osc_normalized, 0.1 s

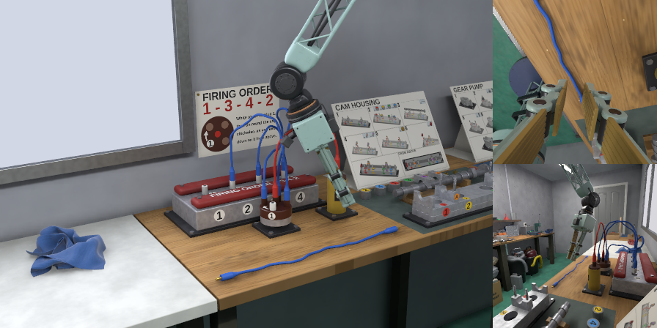R 448 -514 124, -37 22 -90, -49 -87 -1, 24. Camera 1348 615 653, -46 -84 -29, -87 48 -3

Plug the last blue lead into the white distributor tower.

[-0.077, 0.022, -0.015, 0.015, 0.061, 0.096, 0.72]
